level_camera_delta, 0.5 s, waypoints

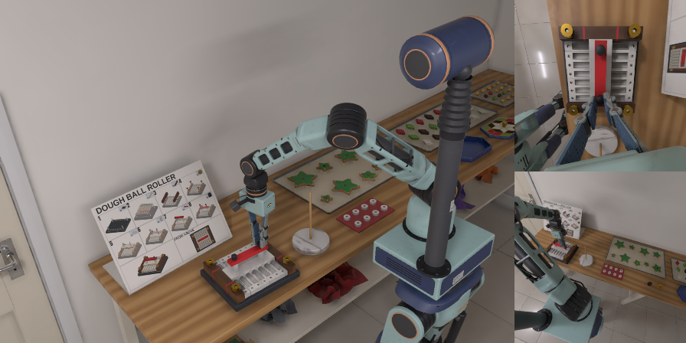R -60 1081 1354, -1 100 -1, -78 0 63, 16. Base. Camera 1210, -3 52 85, 100 6 0

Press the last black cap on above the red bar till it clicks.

R500502500501500500510 B500500500
